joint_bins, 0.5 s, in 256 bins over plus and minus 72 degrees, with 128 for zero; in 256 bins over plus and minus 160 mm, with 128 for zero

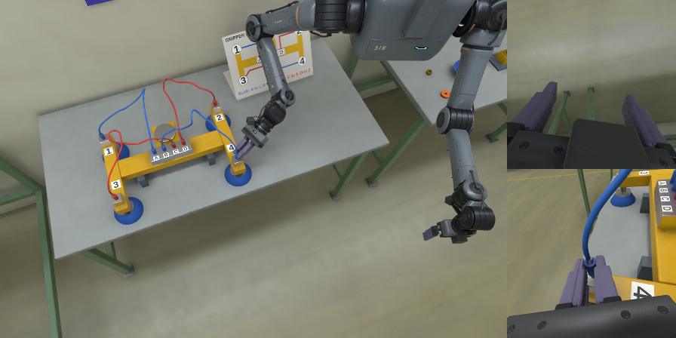R joints -46 38 -5 119 56 -39 -143, 289 -538 178, 58 -66 -48, -76 -65 0, 15. L joints 35 -4 -7 64 4 -99 3, 618 177 179, 0 0 -100, 0 -100 0, 94. Torso joints 576. Base. Camera 911 -497 1335, -43 1 -90, 1 100 1

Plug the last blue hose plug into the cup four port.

129 127 127 126 128 129 129 1 128 128 128 128 128 128 128 255 128 128 128 128
